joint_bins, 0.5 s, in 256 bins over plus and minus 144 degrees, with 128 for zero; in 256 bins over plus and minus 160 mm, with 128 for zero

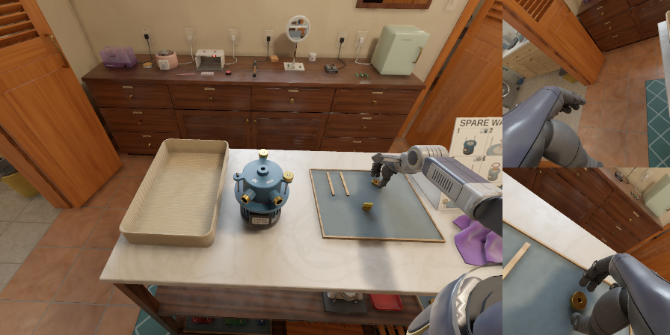R joints 70 73 -97 52 78 -38 5, 549 -564 35, 0 0 -100, 94 -34 0, 39, tips 15 20 124, 24 74 125, 7 74 125, -10 40 66, -22 39 59. L joints 95 86 -58 112 77 -91 32, 379 441 308, 0 0 -100, -94 -35 0, 96, tips 15 12 123, 21 -106 124, 4 -106 125, -13 -107 122, -28 -104 102. Torso joints 630. Base. Head -12 45. Camera 100 -5 639, 70 -15 -70, -21 -98 1

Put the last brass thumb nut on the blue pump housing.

127 127 128 127 128 129 127 104 128 128 128 128 128 128 128 128 128 128 128 128 128 128 128 128 128 128 128 128 128 128 255 128 128 128 128 128 128 128 128 128 128 128 128 128 128 128 128 128 128 128 128 128
